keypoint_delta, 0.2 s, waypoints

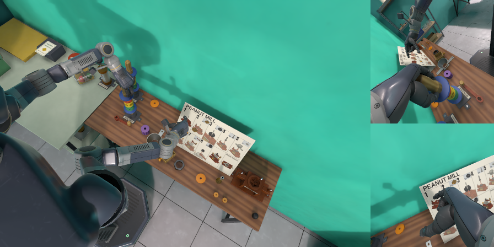R 41 1003 492, -28 65 71, 93 1 36, 62, tips 15 -5 124, 15 99 126, 6 44 74, -10 40 66, -21 39 60. L -224 980 633, 1 100 0, -73 1 68, 24, tips 14 -27 123, 23 -68 125, 5 -65 124, -10 -43 56, -22 -42 51. Base. Camera 1245, 8 90 43, 100 -9 0

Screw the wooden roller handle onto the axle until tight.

R500500500496500498504500501t500500500i500500500m500500500r500500500l500500500 L500498496510500495484501511t502463482i497523491m500514493r500500500l501500500 B500500500
